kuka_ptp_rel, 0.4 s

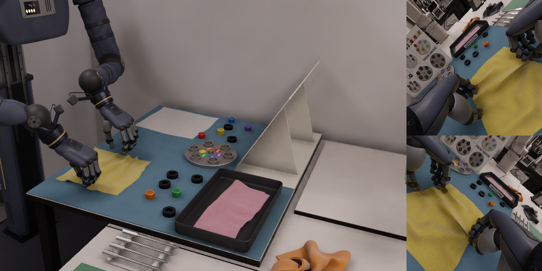R joints 27 47 -58 97 43 -39 19, 487 -179 22, -5 9 -99, 87 49 0, 0, tips 15 41 122, 21 54 124, 4 56 124, -13 52 121, -27 54 109. L joints 16 7 -56 98 -14 -85 61, 446 -8 40, -2 2 -100, -100 -8 1, 34, tips 15 -22 124, 21 -71 125, 4 -71 125, -13 -73 122, -28 -74 109. Torso joints 770. Base. Camera 1384 -927 670, -51 75 -41, 82 57 2

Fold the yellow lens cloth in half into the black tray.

L: PTP_REL {A1 0.26, A2 0.06, A3 0.16, A4 -0.27, A5 0.35, A6 0.32, A7 -0.33}
L: GRIP(34.3)
